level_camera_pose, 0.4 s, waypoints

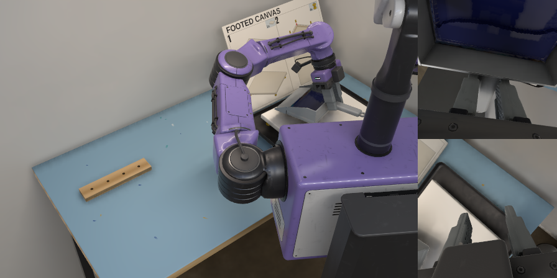R 560 834 1198, -4 84 54, 99 10 -8, 48. L 371 869 1104, 34 90 -28, 64 0 77, 25. Base. Camera 1005, 0 68 74, 100 1 0
R640709550496584554599510492048 L593717526534590472564500577025 B500500500

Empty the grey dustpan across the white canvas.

R640708550 L591712528544582463564500577000
